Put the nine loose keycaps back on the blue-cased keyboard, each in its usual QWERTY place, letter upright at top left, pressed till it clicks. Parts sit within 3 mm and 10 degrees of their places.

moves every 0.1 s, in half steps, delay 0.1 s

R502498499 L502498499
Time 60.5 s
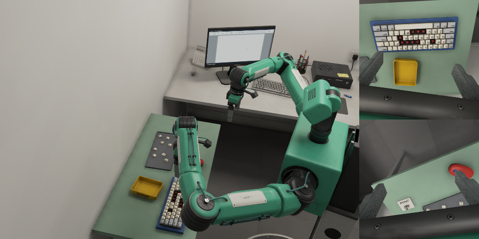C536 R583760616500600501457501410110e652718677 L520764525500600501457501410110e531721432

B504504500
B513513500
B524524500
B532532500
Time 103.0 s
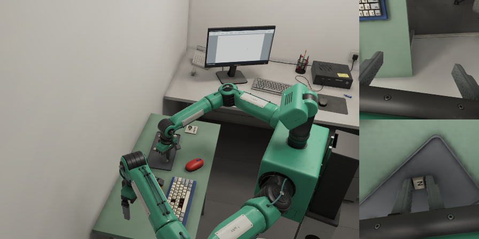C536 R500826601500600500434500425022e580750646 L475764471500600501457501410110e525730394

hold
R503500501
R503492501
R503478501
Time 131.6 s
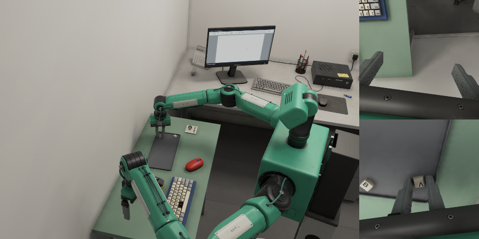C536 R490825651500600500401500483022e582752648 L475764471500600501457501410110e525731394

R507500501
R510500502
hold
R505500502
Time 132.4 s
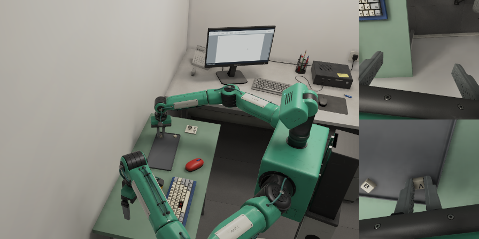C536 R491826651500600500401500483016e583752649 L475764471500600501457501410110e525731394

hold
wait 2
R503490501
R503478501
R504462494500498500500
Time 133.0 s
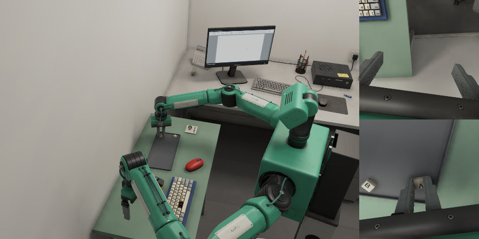C536 R491825651500600500401500483016e583752649 L475764471500600501457501410110e525731394

R507452481500496500500
R511452459500490500500e504470505 Le497500504
R516460437500482500500e505468506
R522476407500476500500e504482505
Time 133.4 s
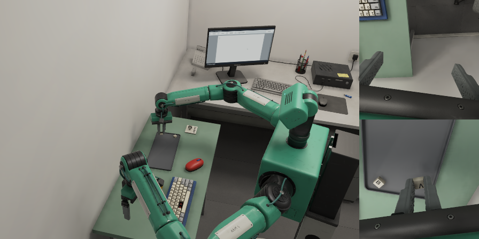C536 R492816645500600501403500477016e585747650 L475764471500600501457501410110e525731394

R525488386497472499500e498490496
R528496373497468499500
R529498371498466501500
R528498369498466501500
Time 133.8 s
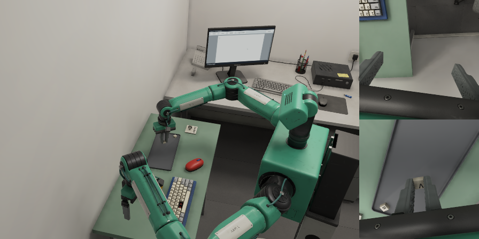C536 R497814620500600500410500457016e585743651 L475764471500600501457501410110e525731394

R529498371499468498500
R530498370499468498500
R530498373498466501500
R529498371498466501500
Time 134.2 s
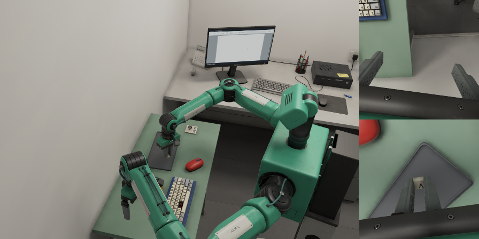C536 R503814593500600500423500436016e580742646 L475764471500600501457501410110e525731394

R529498371500466500500
R530498370500468500500
R530498373498468501500e451496435
R530498373497466499500e450500429
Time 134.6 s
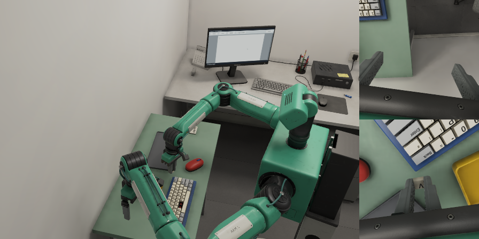C536 R509814565500600501441500420016e571743636 L475764471500600501457501410110e525731394

R530498373499466498500 Le495502504
R530502373500468500500 L503498501
R529504375498468501500
R524500389498472501500
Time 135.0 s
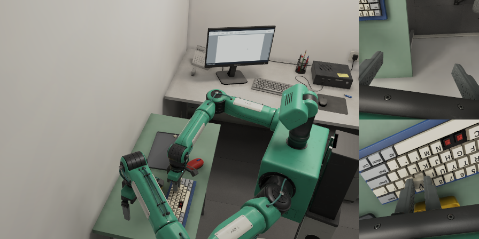C536 R515815538501600501462501408016e561743620 L475764471500600501457501410110e525731394

R522504407498476501500
R516502437498484501500
R510502462498490501500
R506500484
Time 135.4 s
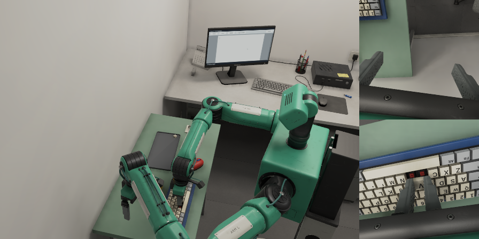C536 R519815520500600500477500403016e555745606 L475764471500600501457501410110e524731394

hold
hold
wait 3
R504498503
hold
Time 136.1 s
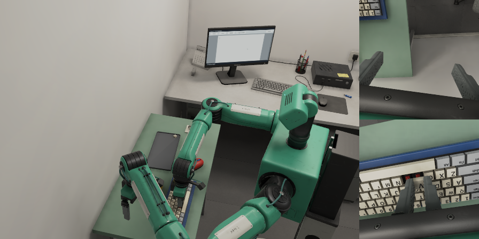C536 R519816519500600500478500402016e555745604 L475764471500600501457501410110e524731394

hold
hold
R503506501
R504512503
R504514503
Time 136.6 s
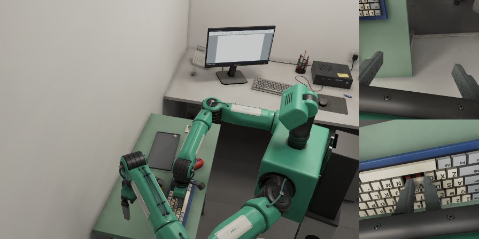C536 R519817519500600500478500402016e555745605 L475764471500600501457501410110e524731394

R503512501
R503510501
R503506501501500502510
R503502501501500502506
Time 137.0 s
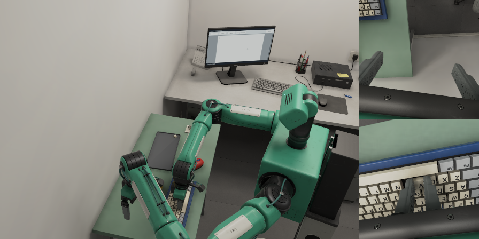C536 R519819520500600500478500403017e555747605 L475764471500600501457501410110e524731394

hold
R501496502
R501492502500500500478
hold
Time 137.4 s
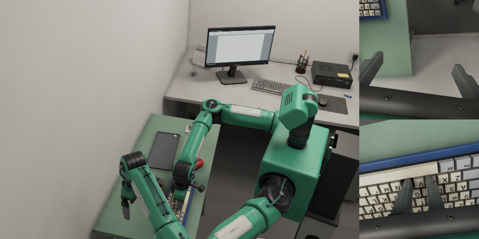C536 R519819520500600500478500402012e555747604 L475764471500600501457501410110e524731394

hold
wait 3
R501504502
R501510502
R503514501e499504494
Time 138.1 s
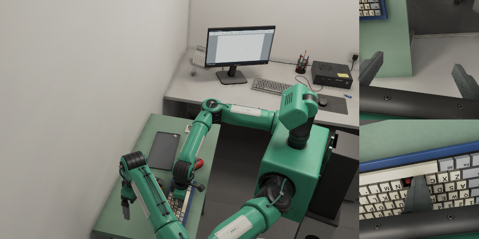C536 R519819520500600500478500402000e555747605 L475764471500600501457501410110e524731394

R503514501 Le495502504
R503520501e497510495
R503526501 Le497510504
R503526501e498516492
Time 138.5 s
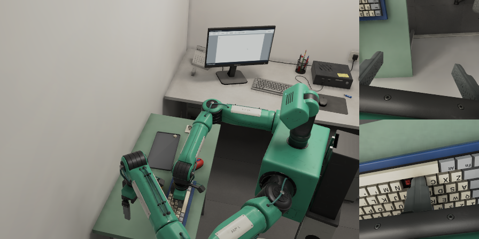C536 R519821520499600500478500403000e555747604 L476764471500600501457501410110e524732394

Re499520494
Le497504504
hold
hold
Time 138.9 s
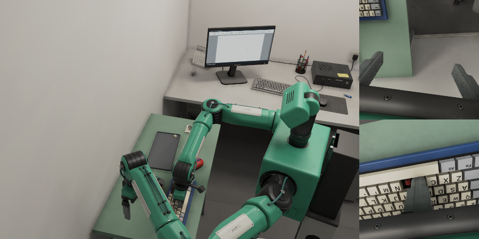C536 R519821520499600500478500402000e555747604 L476764471500600501457501410110e524730394

R503508501
R503492501
R503476501
R503464505500502500522
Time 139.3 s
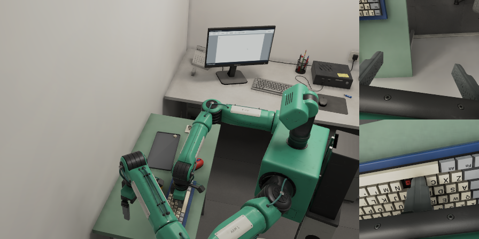C536 R519820520500600500478500402000e555747604 L475764471500600501457501410110e524731394

R502468523500510500500
R501478544500520500500
R499488576500536500500
R496494602500548500500
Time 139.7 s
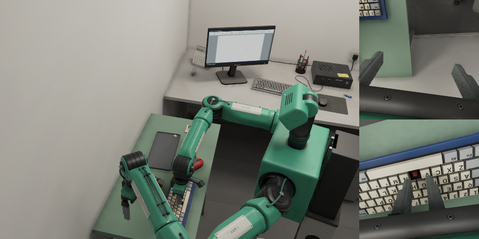C536 R519814524500600500471500404022e556744609 L475764471500600501457501410110e524731394

R495498622500558500500e543488590
R496500631500564500500
R496498635500566500500
R495498638500566500500
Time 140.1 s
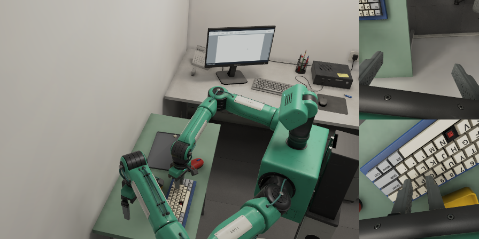C536 R517814548500600500435500424022e565742627 L475764471500600501457501410110e524732394

R495500638502564499500
R494500636502564499500
R494498634500564500500
R494498636500566500500
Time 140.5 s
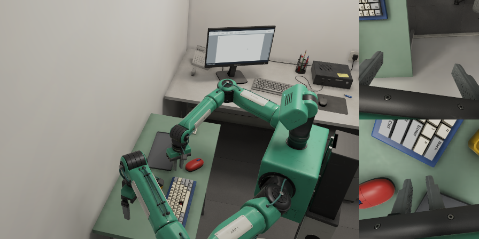C536 R515814577500600500407500463022e578741644 L475764471500600501457501410110e524732394

R497500637502566499500e557496548
R497500637502564499500e550496540
R494500636500564500500e545500534
R494504636500566500500
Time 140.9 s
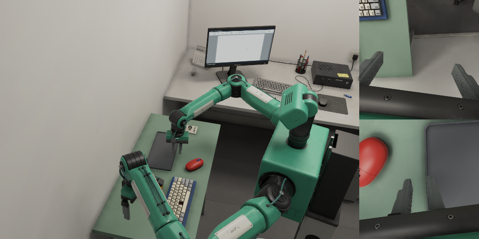C536 R514814606500600500401500510022e591741656 L475764471500600501457501410110e525731394

R494508636503566501500
R495512633503562501500
R497516617500554500500
R498518597500546500500
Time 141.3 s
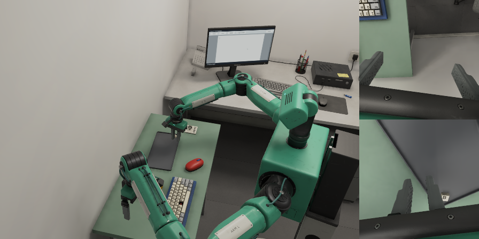C536 R512816635500600500417500555022e600742662 L475764471500600501457501410110e525731394

R499516567503534501500
R500510542503520501500
R502504517500508500500
R502500504500502500500
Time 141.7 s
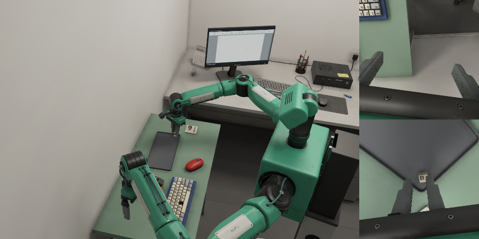C536 R511819651500600500434500575022e602745663 L475764471500600501457501410110e525731394

hold
hold
hold
R501514502
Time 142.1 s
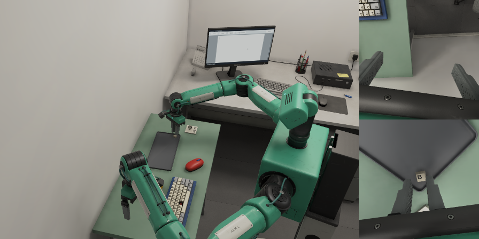C536 R511819651500600500434500575022e602745663 L475764471500600501457501410110e525731394

R499530503500498500500
R501532502
R503522501
R503514501
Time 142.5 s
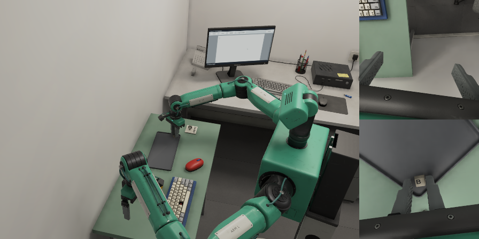C536 R511824651501600500434500575022e601747662 L475764471500600501457501410110e525731394

R502508499501500502478
R502502499
hold
hold
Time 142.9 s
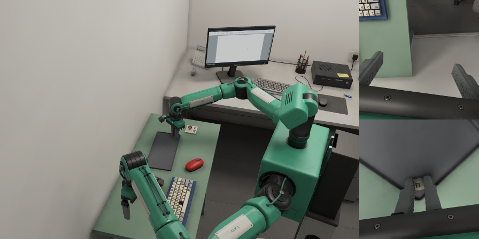C536 R511826651500600500434500575016e601748662 L475764471500600501457501410110e525731394

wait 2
R503490501
R502478499
R501460493e497478499
R504452480500504500500
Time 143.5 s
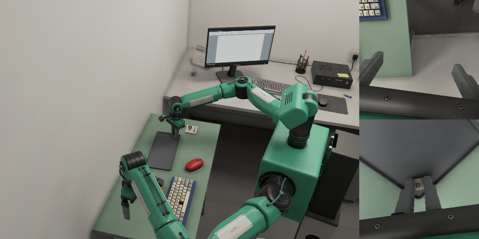C536 R511824651500600500434500575016e602747662 L475764471500600501457501410110e525731394

R503452456500510500500
R506460430499516498500
R507474399499520498500
R509488376498526501500
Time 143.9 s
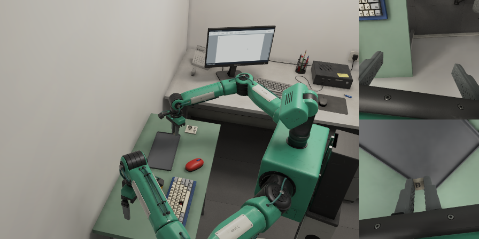C536 R511815643500600500439500579016e601742662 L475764471500600501457501410110e525731394

R510496364500528500500e465490477
R511496362500530500500e451490468
R510498360500530500500e450494464
R512500359498530501500e444496458
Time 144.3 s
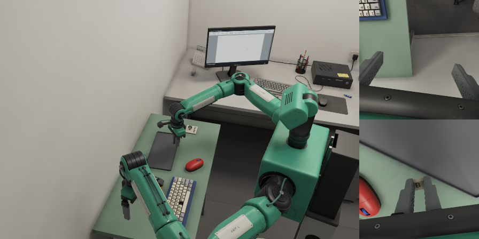C536 R513814615500600501456499590016e594740658 L475764471500600501457501410110e525731394

R513500361497530499500e438498450
R511496362497530499500e435500443
R511498362500530500500
R511498362500530500500
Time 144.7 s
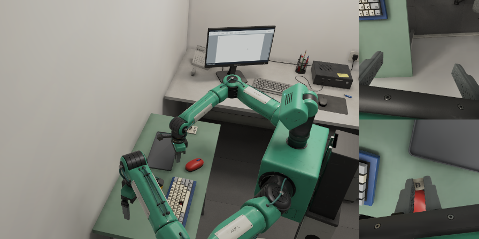C536 R515814585500600500476500597016e582739648 L475764471500600501457501410110e525731394

R511498362500530500500
R511498362498532501500
R513500361498532501500
R513502365500530500500
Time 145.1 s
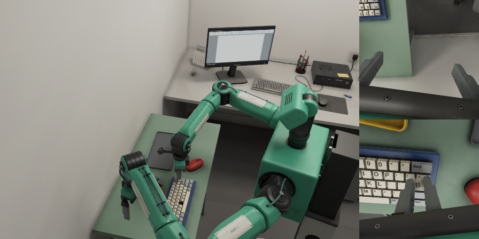C536 R517814556500600500499500600016e568739631 L475764471500600501457501410110e524731394

R509504380500526500500
R508504401498522501500
R507504432498514501500
R507502459498508501500
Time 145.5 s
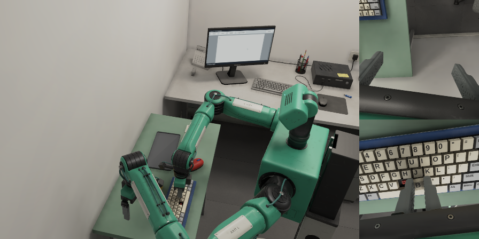C536 R519815530500600501518499598016e558741613 L475764471500600501457501410110e524731394

R503500483
R502498495
hold
R503498501
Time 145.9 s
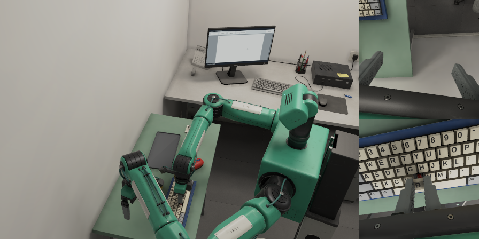C536 R519816524500600500522500598016e556742608 L475764471500600501457501410110e524731394

hold
R501504502
R501510502
R501514502
R503514501
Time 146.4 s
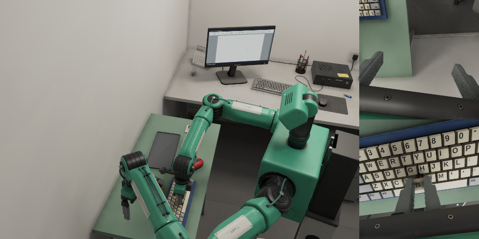C536 R519817524500600500522500598016e556742608 L475764471500600501457501410110e524731394

R503510501
R503506501500500500510
R503502501500500500505
hold
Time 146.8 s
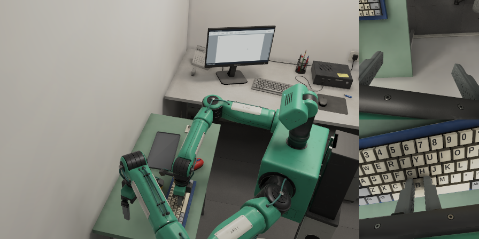C536 R519819524500600500522500598016e556744608 L475764471500600501457501410110e524731394

hold
hold
R504496500
R507492501501500502479
R507492501
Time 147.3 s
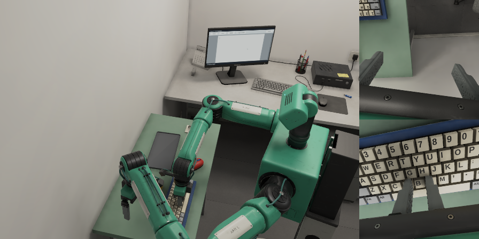C536 R519819524500600500522500598010e556744608 L475764471500600501457501410110e524731394

R504496500500500500500
hold
hold
hold
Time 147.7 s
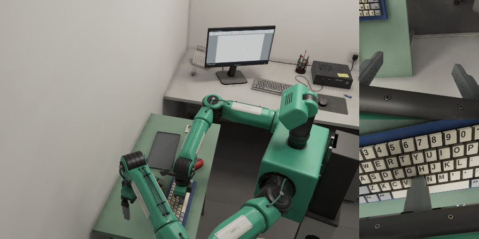C536 R520819524500600500522500598000e556743608 L475764471500600501457501410110e524731394

R503504501
R503510501
R503514501
R503514501
R503520501
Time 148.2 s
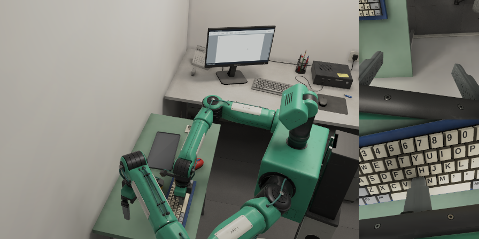C536 R520820524500600500522500598000e556744608 L475764471500600501457501410110e524731394

R503524501
R504524500
hold
hold
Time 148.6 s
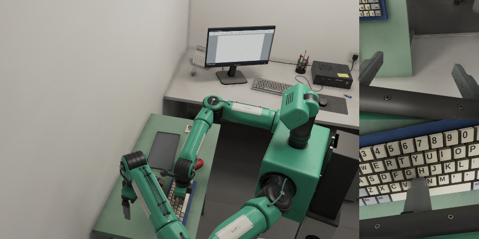C536 R520821524499600500522500598000e556745608 L476764471500600501457501410110e524731394

hold
R504508500e498500496
R503492501
R503480501
R504466500498500501540
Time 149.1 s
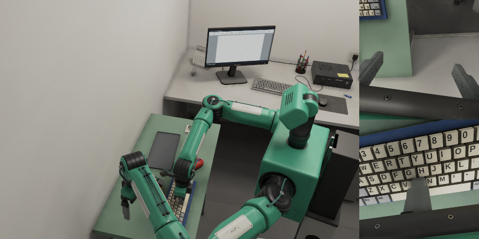C536 R520820524500600500522500598000e556743608 L475764471500600501457501410110e524731394

R513446496500500500540
R521428492500500500540
R531414485500500500540
R541414483500500500540
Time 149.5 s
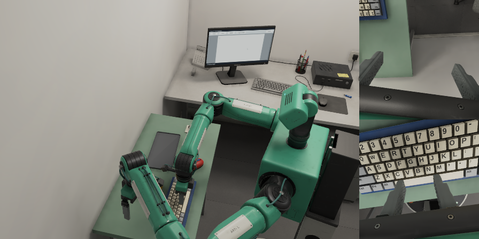C536 R522810523500600500521500598053e556738608 L475764471500600501457501410110e524731394

R544414481500500500537
R544420481
R537440484
R526462490
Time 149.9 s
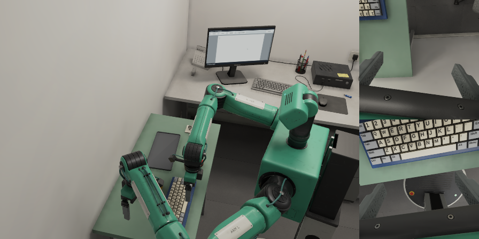C536 R530792519500600500522500598110e558727608 L475764471500600501457501410110e524731394

R513482496
hold
hold
hold
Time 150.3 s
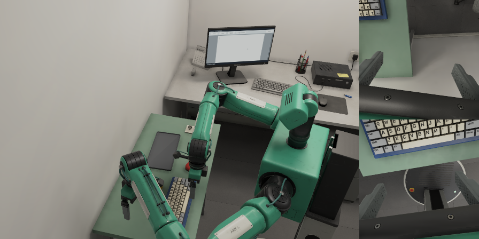C536 R533787518500600500522500598110e558724608 L475764471500600501457501410110e524731394

hold
hold
hold
hold
